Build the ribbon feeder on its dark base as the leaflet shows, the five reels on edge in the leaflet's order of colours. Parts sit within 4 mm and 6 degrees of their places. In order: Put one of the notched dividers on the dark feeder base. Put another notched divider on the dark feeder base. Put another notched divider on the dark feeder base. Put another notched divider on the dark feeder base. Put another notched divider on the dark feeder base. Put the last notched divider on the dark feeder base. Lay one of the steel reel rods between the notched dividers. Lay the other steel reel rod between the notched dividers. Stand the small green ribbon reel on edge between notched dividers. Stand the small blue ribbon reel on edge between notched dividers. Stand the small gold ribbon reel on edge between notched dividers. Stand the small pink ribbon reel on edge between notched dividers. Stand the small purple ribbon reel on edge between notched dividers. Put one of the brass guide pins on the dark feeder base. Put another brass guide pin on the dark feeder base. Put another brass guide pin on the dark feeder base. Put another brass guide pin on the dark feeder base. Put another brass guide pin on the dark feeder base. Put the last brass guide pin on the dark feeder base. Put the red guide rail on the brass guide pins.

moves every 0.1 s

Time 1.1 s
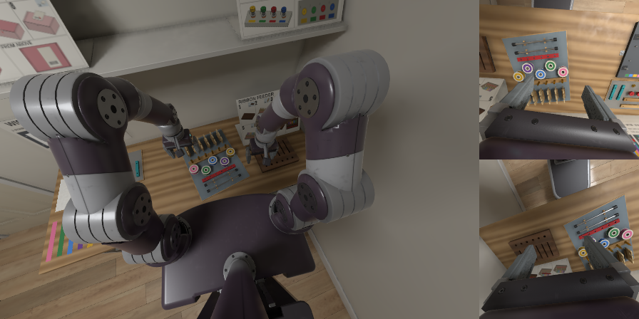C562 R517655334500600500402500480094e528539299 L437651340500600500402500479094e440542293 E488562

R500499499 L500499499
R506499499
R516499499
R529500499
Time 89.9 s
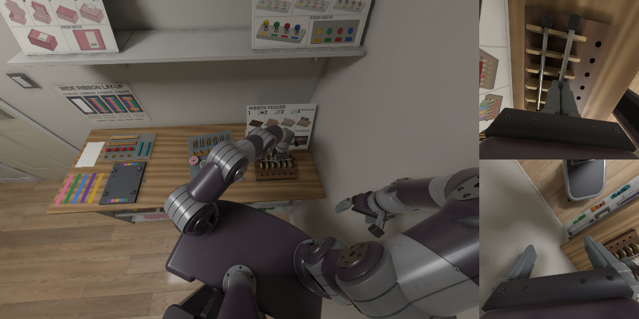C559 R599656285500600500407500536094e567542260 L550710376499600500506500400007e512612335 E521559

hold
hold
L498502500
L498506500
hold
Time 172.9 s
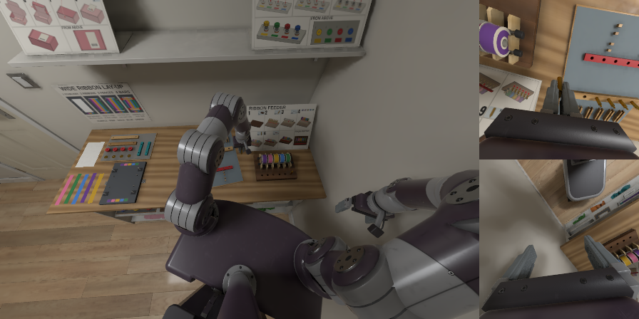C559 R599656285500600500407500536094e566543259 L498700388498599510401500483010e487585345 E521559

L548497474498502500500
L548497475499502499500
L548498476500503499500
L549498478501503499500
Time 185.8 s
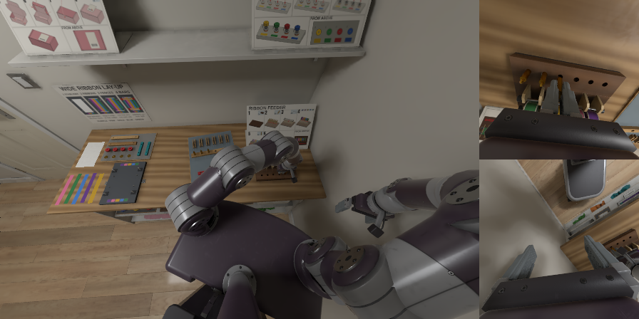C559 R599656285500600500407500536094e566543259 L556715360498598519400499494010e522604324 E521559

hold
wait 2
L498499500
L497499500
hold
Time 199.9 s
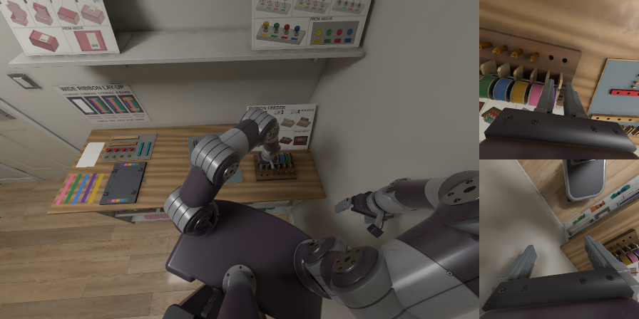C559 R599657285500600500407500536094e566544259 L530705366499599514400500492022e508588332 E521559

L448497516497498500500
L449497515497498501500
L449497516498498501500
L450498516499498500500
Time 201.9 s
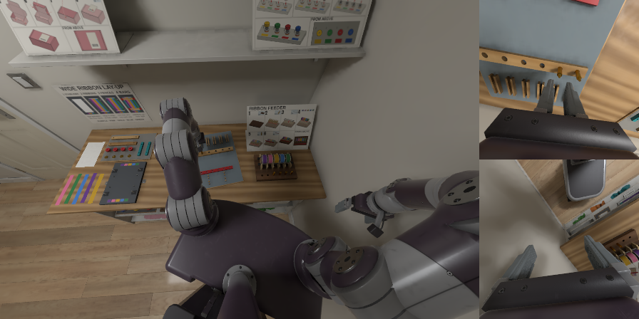C559 R599656285500600500407500536094e566544259 L432709400496598517402500478022e444594352 E521559

L500507499
hold
hold
hold
hold
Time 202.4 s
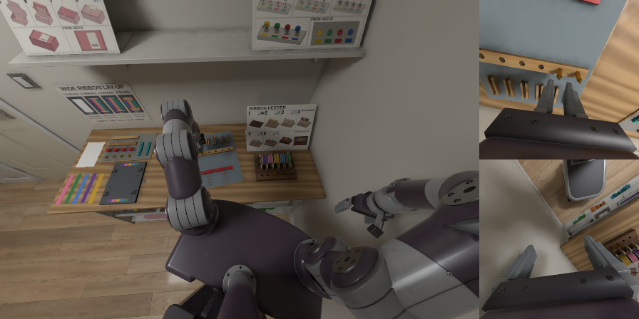C559 R599656285500600500407500536094e566544259 L432710400495598517403499478022e444596352 E521559

hold
L501499499
L502499498
hold
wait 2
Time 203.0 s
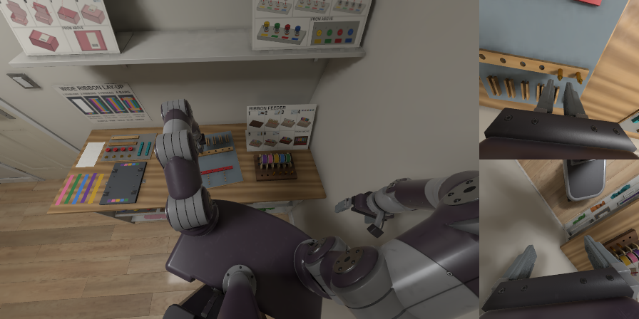C559 R599656285500600500407500536094e566544259 L432710400495598517402499478022e444596352 E521559

L500508500
L499517500
L499520499
L500520499
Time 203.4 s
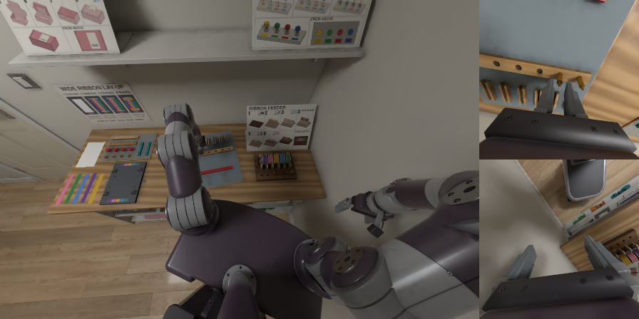C559 R599656285500600500407500536094e566544259 L432717400496598517402499478022e444602353 E521559

L500517499
L500512498
L500505498
hold
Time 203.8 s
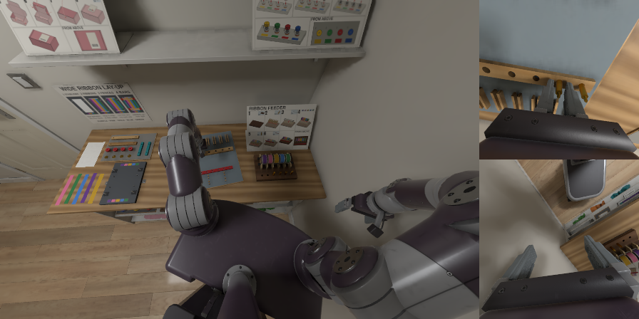C559 R599656285500600500407500536094e566544259 L432723400496598517402499478022e444607354 E521559

hold
hold
L500499499500500500478
hold
hold
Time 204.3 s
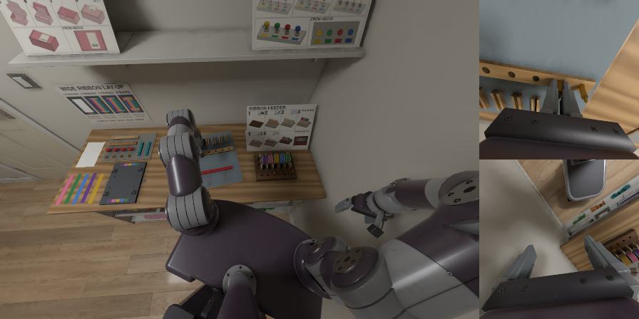C559 R599656285500600500407500536094e566544259 L432723400496598517402499478010e444607354 E521559

hold
L501497499
L501487499
L502477499
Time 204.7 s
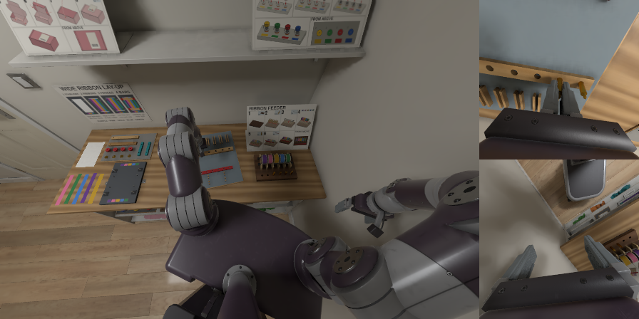C559 R599656285500600500407500536094e566544259 L432720400495598517402499478010e444605354 E521559

L512473495499501500500
L525475489498501499500
L538483484497502499500
L546492481495502499500
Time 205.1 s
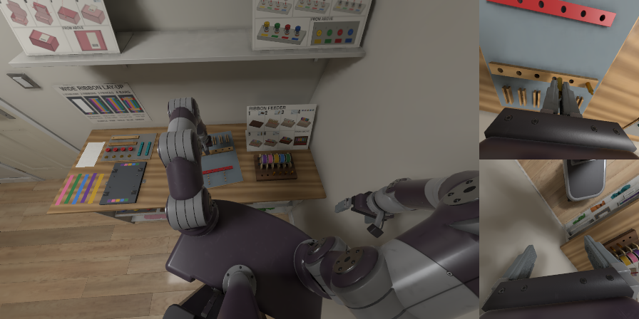C559 R599656285500600500407500536094e566544259 L445710395496599515402499480010e450594353 E521559

L549496479495502499500
L549497479496502499500
L550497479497502499500
L550497479498502499500
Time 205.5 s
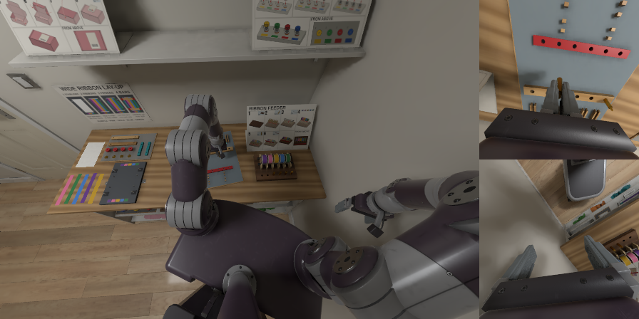C559 R599656285500600500407500536094e566544259 L466709386497599510402499483010e465590351 E521559

L549497480498503499500
L550498479
L550498479499502499500
L549498480500502499500
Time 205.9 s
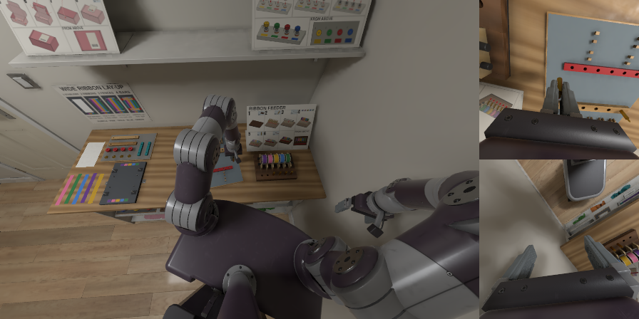C559 R599656285500600500407500536094e566544259 L488708378498600508401499486010e480587347 E521559

L549498480500503499500
L549498480501503499500
L549498480502502499500
L549498480502502499500
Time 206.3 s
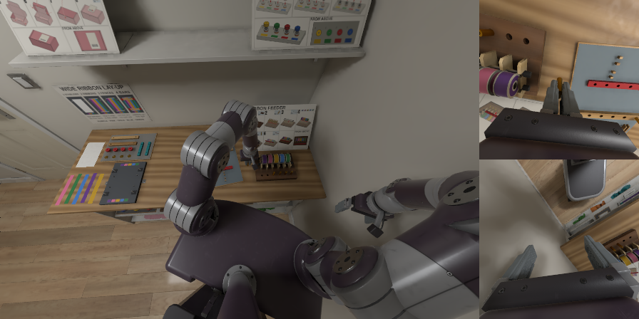C559 R599656285500600500407500536094e566544259 L510708370498599511401499489010e494587340 E521559

L549498481502502500500
L549498482503502500500
L548499481504503499500
L545500482504503499500
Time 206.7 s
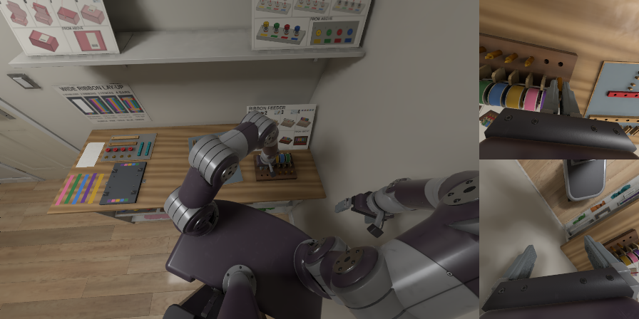C559 R599657285500600500407500536094e566544259 L531707362498599516400499493010e507589330 E521559

L532508487
Re500501500 L517516493e515516498
L506517498e508515502
L500514499501500499500e504513501
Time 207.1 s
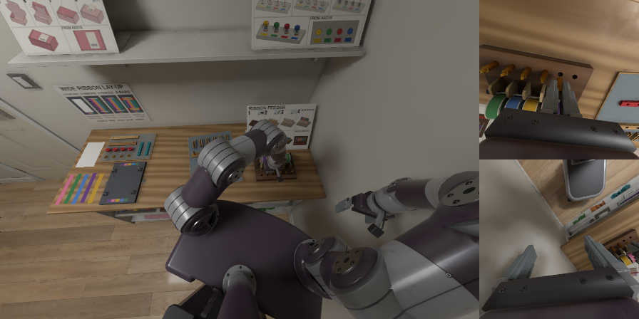C559 R599656285500600500407500536094e565544259 L538713360498599517400499494010e514595327 E521559

L499507499
L499501499
hold
hold
hold
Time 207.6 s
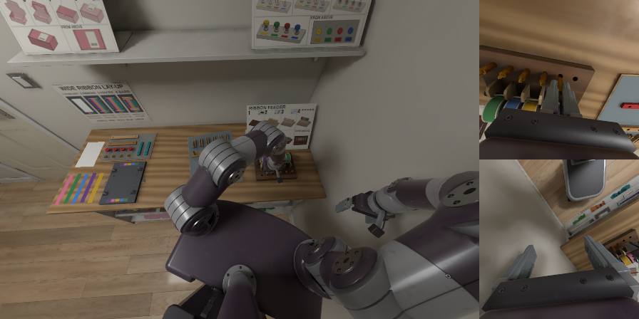C559 R599656285500600500407500536094e565544259 L538714360499598518400500494010e514596327 E521559

hold
L498500500
hold
L498499500
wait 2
L499499499
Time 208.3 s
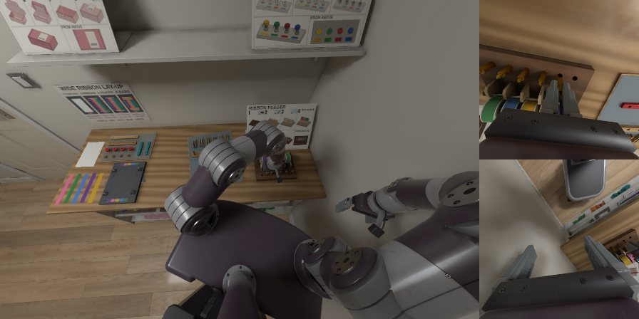C559 R599656285500600500407500536094e565544259 L538714360499598518400500494010e514596327 E521559

L499501499
L499504499
L498505499
hold
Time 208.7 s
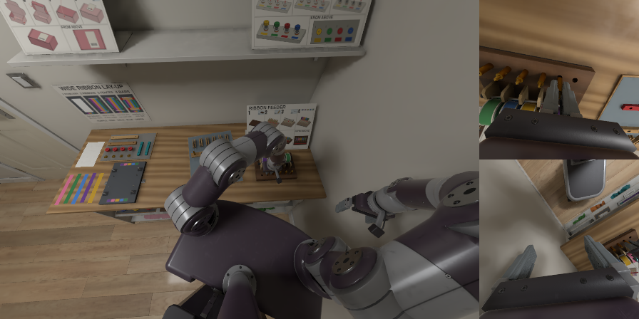C559 R599656285500600500407500536094e565544259 L538716360499598518400500494010e514598327 E521559

hold
hold
L499503500
L500507501
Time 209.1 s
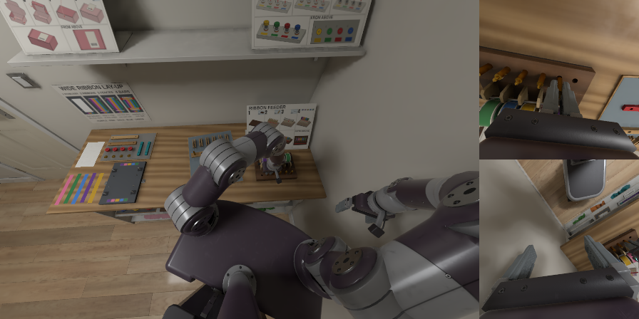C559 R599656285500600500407500536094e565544259 L538716360499598518400500494010e514599328 E521559

L499509500
L499508500
L499505500
hold
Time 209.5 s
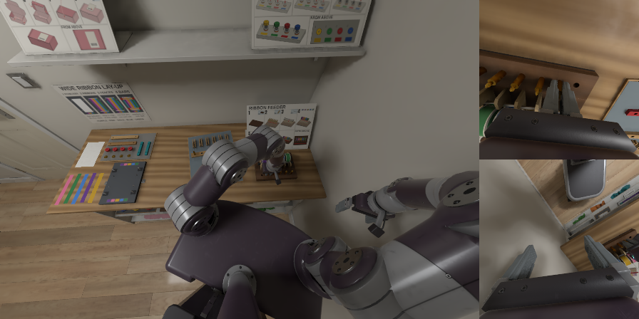C559 R599656285500600500407500536094e565544259 L538720360499598518400500494010e515602328 E521559

hold
L499500500500501500512
hold
hold
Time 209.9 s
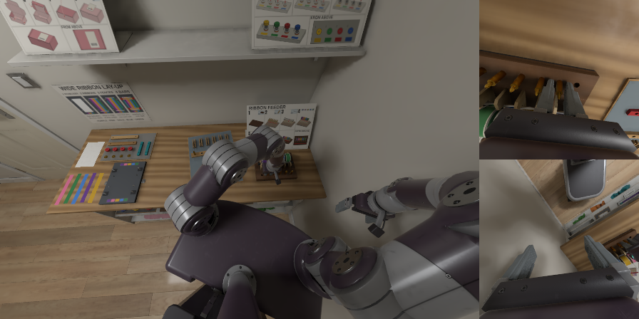C559 R599656285500600500407500536094e565544259 L538720360499598518400500494022e515602328 E521559

hold
L499492499
L499481499
L496472500
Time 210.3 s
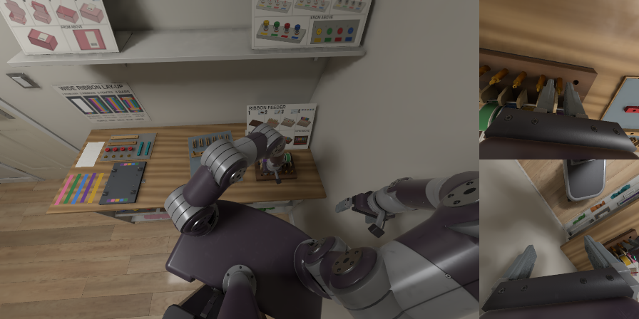C559 R599656285500600500407500536094e565544259 L538716360499598518400500495022e514598328 E521559

L492467501500499500500
L481471505498499500500
L464482510495498500500
L452492513493498500500
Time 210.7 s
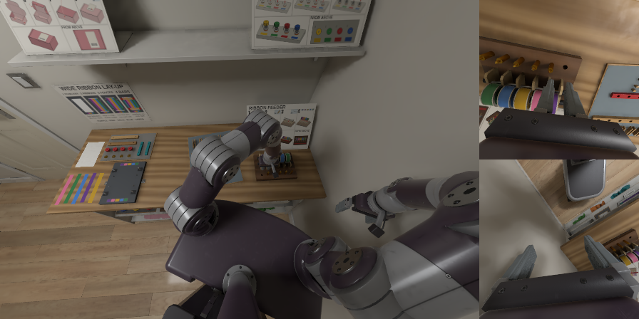C559 R599656285500600500407500536094e565544259 L529705363499599515400500493022e508587331 E521559

L449496515493498499500
L448497515494498500500
L449497514495498500500
L449497514496497500500
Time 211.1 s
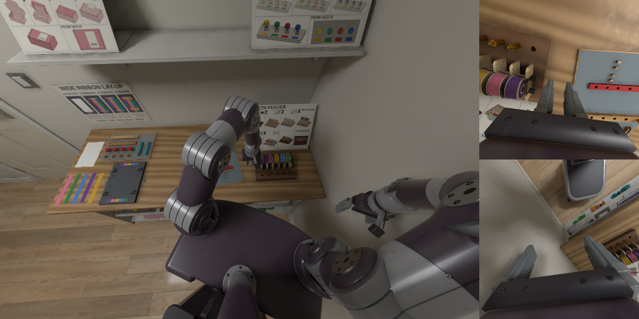C559 R599656285500600500407500536094e565544258 L507704369500600505400501490022e494583340 E521559

L448497515497497500500
L449498515498498501500
L449498516499498501500
L448498516
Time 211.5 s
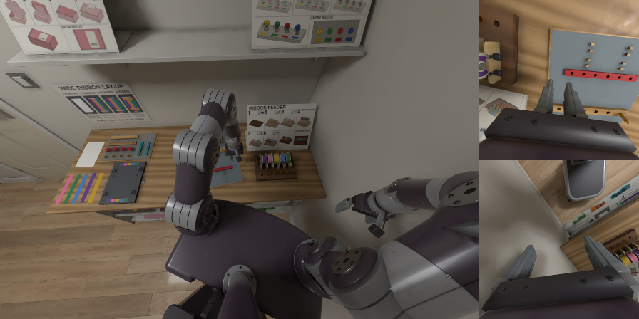C559 R599656285500600500407500536094e565544259 L485703376500600501401501487022e478582347 E521559

L448498516500498501500
L448498516501497501500
L448497517503498501500
L448497517504498502500
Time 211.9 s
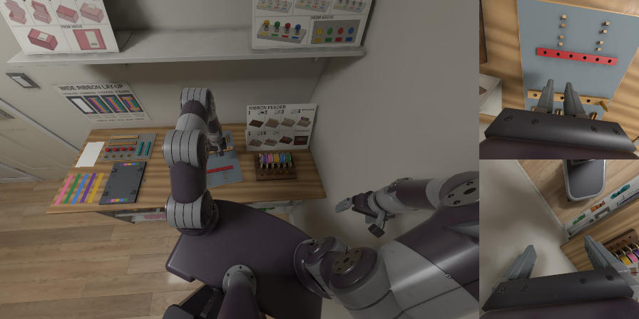C559 R599655285500600500407500536094e565544258 L462702383500600503401501484022e462583350 E521559

L449498517504498502500
L449498517504498502500
L449498518506498502500
L449498518507497502500
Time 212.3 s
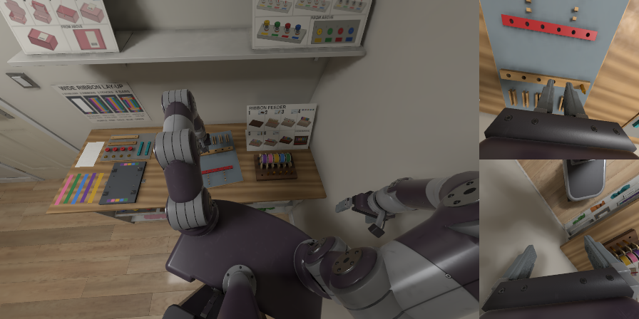C559 R599655285500600500407500536094e565544258 L440702391499600509402500481022e448585350 E521559

L449498518507497502500
L457503514506498502500
L472512509504499502500
L486516505
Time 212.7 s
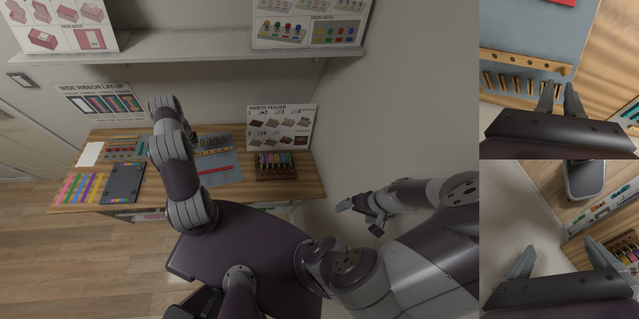C559 R599655285500600500407500536094e566544259 L423703397497599516402501478022e438591350 E521559

L496515502
L500510500501500501500
L500504499
hold
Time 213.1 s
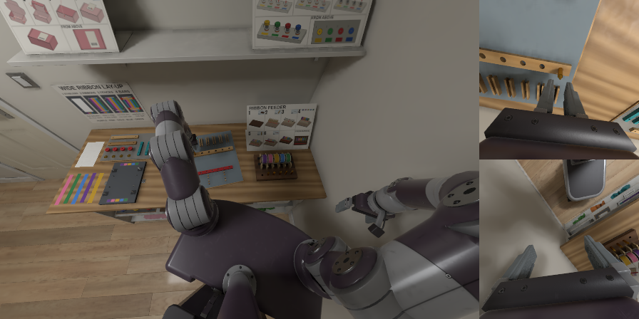C559 R599655285500600500407500536094e566544258 L421709398496598517402500478022e437595350 E521559

hold
hold
hold
L501499499
L502499498
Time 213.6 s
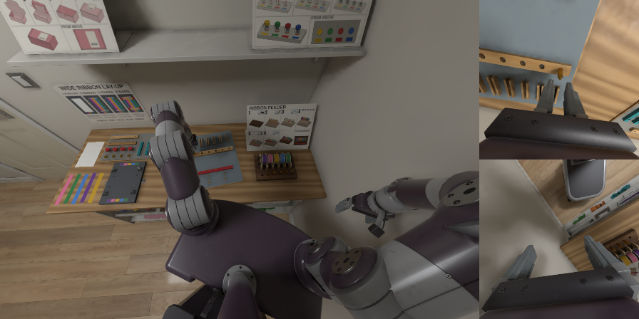C559 R599655285500600500407500536094e566544258 L421709398496598517402500478022e437596350 E521559

hold
L501498499
hold
hold
L499507498
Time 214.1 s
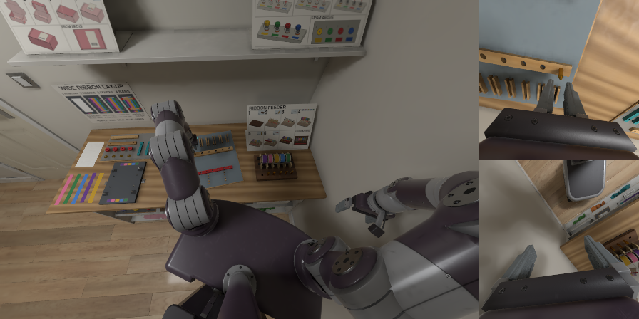C559 R599655285500600500407500536094e566544259 L421709398496598517402500478022e437595350 E521559

L498516498
L499521498
L500521499
L500517499
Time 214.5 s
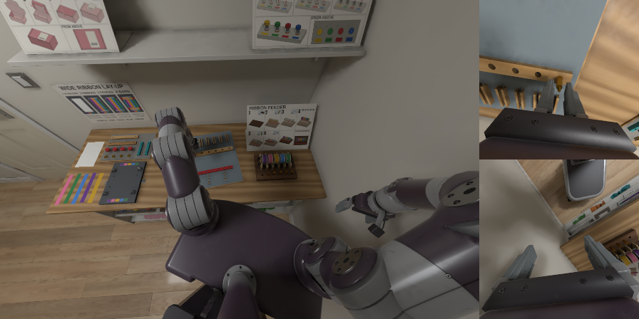C559 R599655285500600500407500536094e566544258 L421719397496598517402500478022e437603351 E521559

L500511499
L500505498
hold
hold
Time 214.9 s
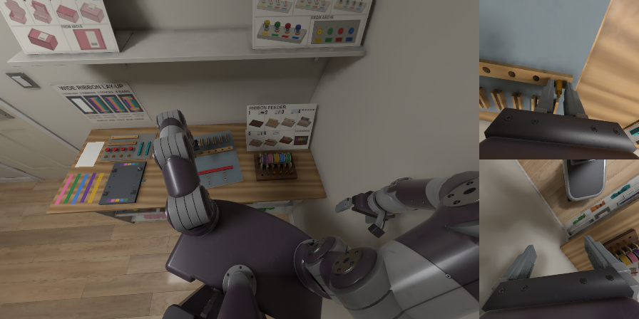C559 R599655285500600500407500536094e566544258 L421721397496598517402500478022e436606352 E521559

hold
L501499499500500500478
hold
hold
hold
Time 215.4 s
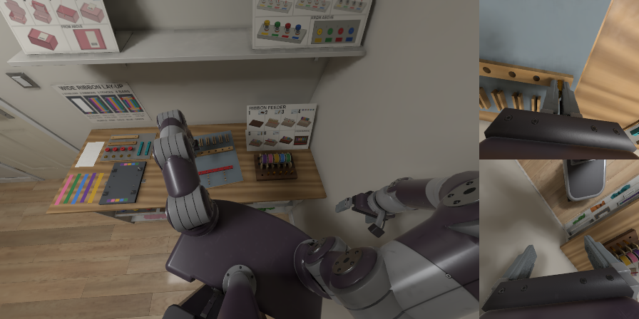C559 R599655285500600500407500536094e566544258 L421721397496598517402500478010e436606352 E521559

L500492499
L500481499
L507474496
L520473491498501500500
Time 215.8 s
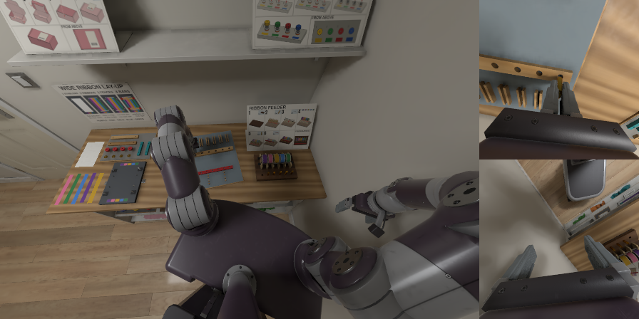C559 R599655285500600500407500536094e566544258 L422715397496598518402500478010e437600351 E521559

L533479487495502499500
L544488483493502498500
L550495480493502498500
L551498479493502498500
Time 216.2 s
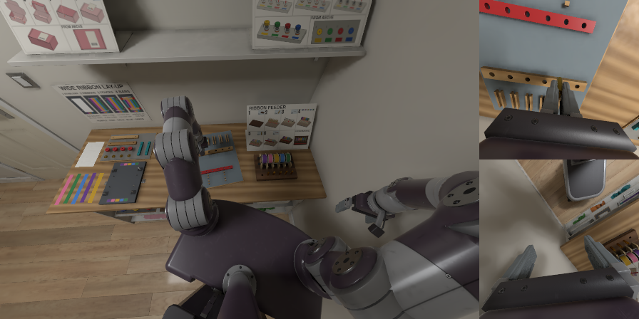C559 R599655285500600499407500536094e566544259 L439709390497599510402499481010e448591351 E521559

L551497479494502498500
L550497480495502499500
L550497480496502499500
L551497480498503499500
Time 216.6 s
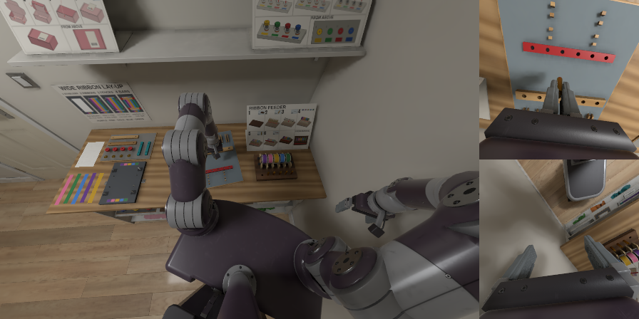C559 R599655285500600500407500536094e565544258 L461708382498600503401499484010e462588351 E521559

L551498480498503499500
L550498481499502499500
L551498481500502499500
L550498481501502499500
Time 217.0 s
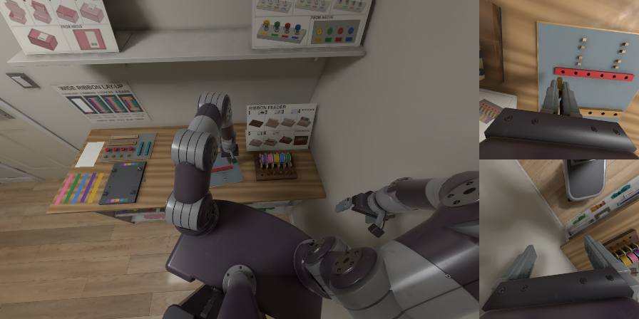C559 R599655285500600500407500536094e565544258 L484707374499600502401499487010e478585347 E521559

L550498482502502499500
L550498482503502499500
L550498481504503500500
L550498482505503500500
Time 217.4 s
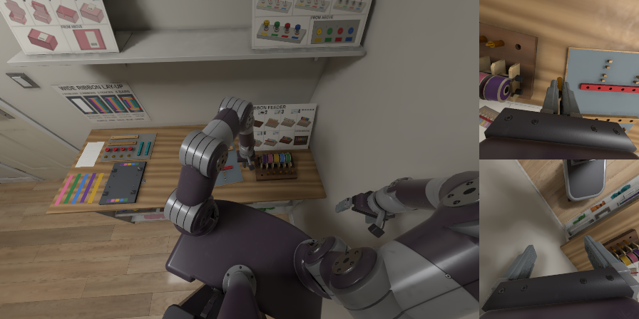C559 R599656285500600500407500536094e565544259 L503707367499600506401499490010e494585340 E521559

L550498483506502499500
L549499483507502499500
L539504486505502500500
L524513490503501500500
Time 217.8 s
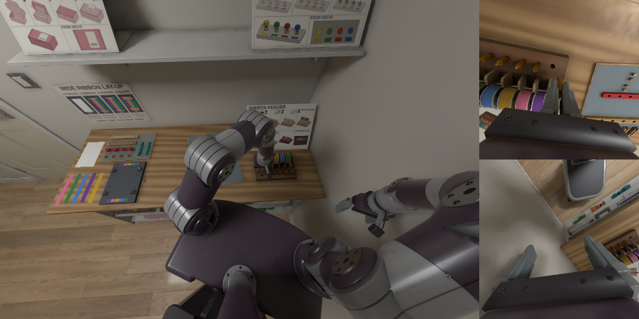C559 R599656285500600500407500536094e565544259 L526707360498599516400499493010e506588329 E521559

L512517495502501499500
L504516498
L499512499
hold
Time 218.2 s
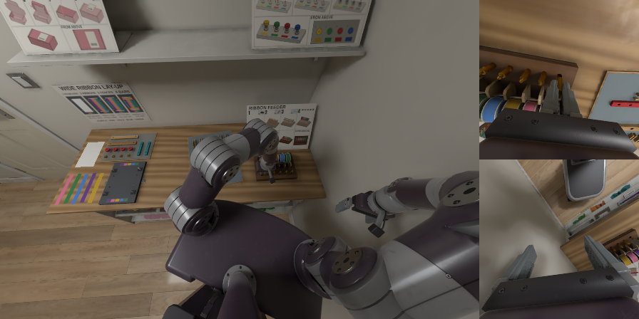C559 R599656285500600500407500536094e565544259 L529714359499598518400500494010e509595327 E521559

hold
hold
hold
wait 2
L498499500
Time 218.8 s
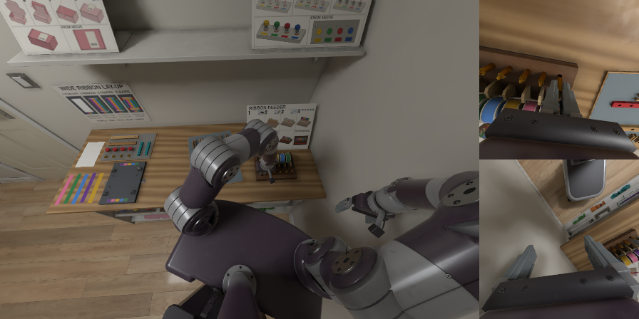C559 R599656285500600500407500536094e565544259 L529714359499598518400500494010e509595327 E521559

hold
hold
L499500499
hold
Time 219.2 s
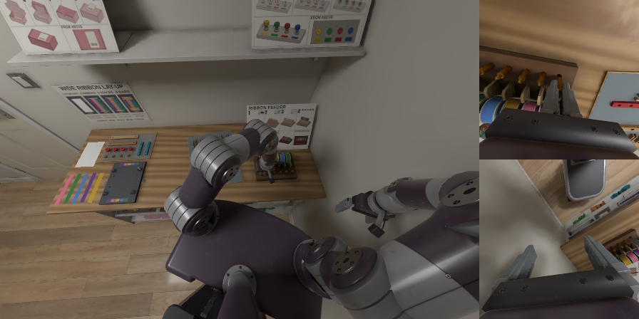C559 R599656285500600500407500536094e565544259 L529714359499598518400500494010e508595328 E521559

hold
L500502500
L500504501
L500503500500500500500
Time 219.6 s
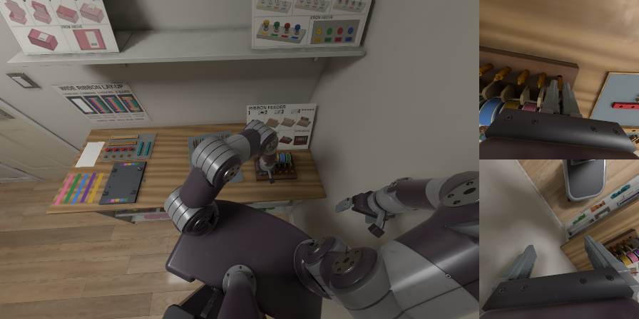C559 R599656285500600500407500536094e565544259 L529716360499598518400500494010e509596328 E521559

hold
hold
hold
L499502500
L499505500
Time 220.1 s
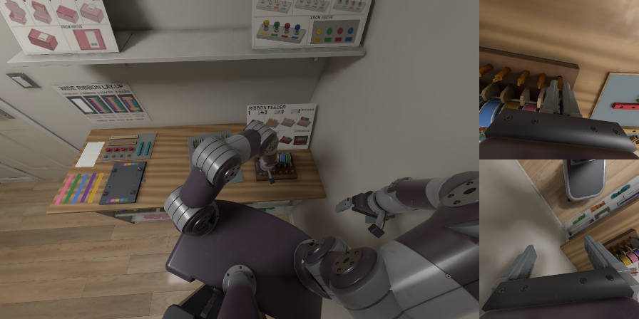C559 R599656285500600500407500536094e565544259 L529716359499598518400500494010e509597328 E521559

L499508500
L499508500
L498504500
hold
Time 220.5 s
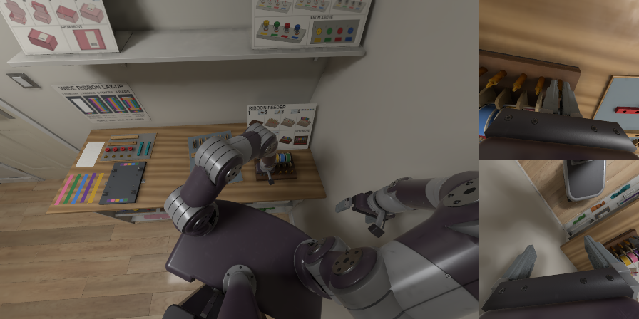C559 R599656285500600500407500536094e565544259 L529720359499598517400500494010e509600328 E521559

hold
L499500500500500500512
hold
hold
